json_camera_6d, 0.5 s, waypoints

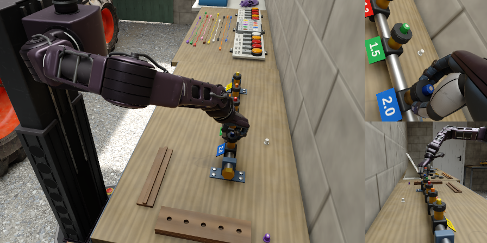R 153 49 849, -1 81 59, 88 -27 38, 28, tips 11 19 104, 20 60 105, 5 59 106, -8 34 52, -17 33 48. Base. Camera 1495, 0 -80 -60
{"arm": {"position": [0.153, 0.049, 0.849], "rotation": [-0.467, -0.528, 0.709, 0.884, -0.267, 0.384], "gripper": 0.028, "thumb": [0.011, 0.019, 0.104], "index": [0.020, 0.060, 0.105], "middle": [0.005, 0.059, 0.106], "ring": [-0.008, 0.034, 0.052], "little": [-0.017, 0.033, 0.048]}, "base": [0.000, 0.000, 0.000]}

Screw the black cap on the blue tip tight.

{"arm": {"position": [0.153, 0.048, 0.848], "rotation": [0.433, -0.535, 0.725, 0.902, 0.267, -0.341], "gripper": 0.013, "thumb": [0.014, 0.030, 0.102], "index": [0.019, 0.054, 0.104], "middle": [0.005, 0.051, 0.103], "ring": [-0.008, 0.034, 0.049], "little": [-0.018, 0.033, 0.044]}, "base": [0.000, 0.000, 0.000]}
